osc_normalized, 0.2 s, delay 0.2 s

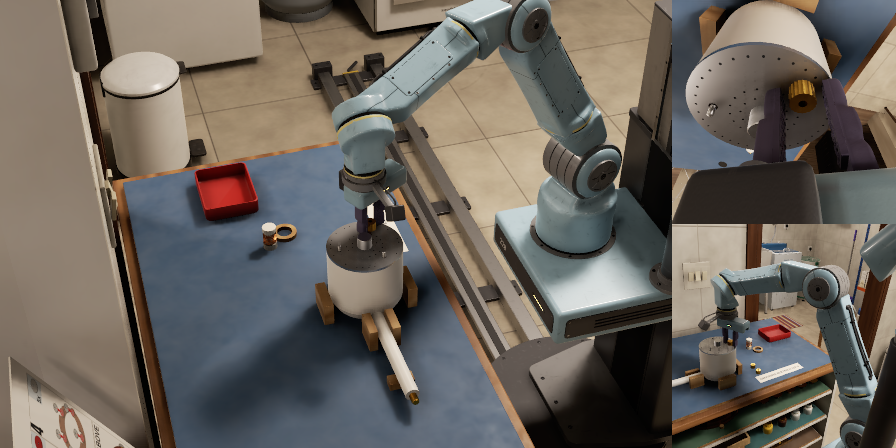R 536 186 1037, 0 0 -100, -88 -47 0, 27. Camera 911 1550 2172, -18 -76 -62, -97 26 -3

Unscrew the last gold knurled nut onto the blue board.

[-0.008, -0.028, -0.006, -0.002, -0.002, -0.648, 0.26]
